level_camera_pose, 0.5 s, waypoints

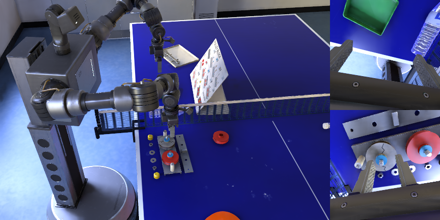R 18 1042 1124, 0 100 0, 15 0 -99, 38. L -50 923 1549, -1 100 0, 15 0 -99, 110. Camera 1160, -1 63 78, 100 1 0
R505760531500600500515500401038 L487731637499600500515500401110

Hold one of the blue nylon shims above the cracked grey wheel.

R499765534500600500515500401038 L488731637
